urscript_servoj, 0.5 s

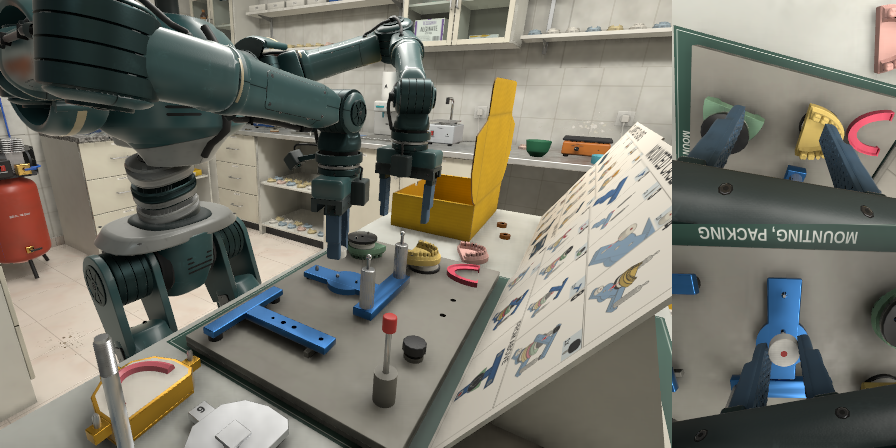R joints 92 16 -101 101 -91 79 -109, 400 -2 82, 1 1 -100, -25 97 0, 26. L joints 114 37 -125 107 -77 66 152, 438 173 102, 0 0 -100, 100 2 0, 72. Torso joints 463. Base. Camera 696 -471 317, -51 79 -33, 84 54 2
servoj([1.6001, 0.2774, -1.7564, 1.7634, -1.5835, 1.3854, -1.9073]) # right
rq_move(194) # right
servoj([1.9812, 0.6538, -2.1882, 1.8732, -1.3445, 1.1459, 2.6576]) # left
rq_move(89) # left
set_torso([0.463])
set_base([0.000, 0.000, 0.0000])

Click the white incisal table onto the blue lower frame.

servoj([1.6092, 0.2912, -1.7528, 1.9066, -1.5924, 1.3938, -1.7777]) # right
rq_move(255) # right
servoj([1.9809, 0.6537, -2.1886, 1.8738, -1.3456, 1.1453, 2.6586]) # left
